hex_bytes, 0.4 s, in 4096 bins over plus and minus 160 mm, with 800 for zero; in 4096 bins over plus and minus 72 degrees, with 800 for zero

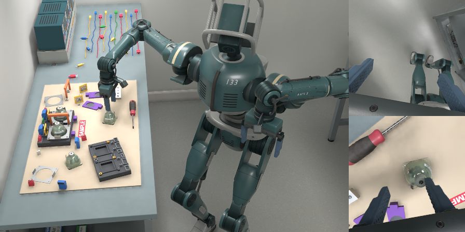R -299 1255 1708, 0 100 1, -25 1 -97, 60. L 273 1015 1143, 0 100 0, -80 0 60, 110. Base. Camera 1339, 0 61 79, 100 1 0

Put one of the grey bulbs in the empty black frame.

7EF8A580C7F880C7EB73E800800800800800800000800800800
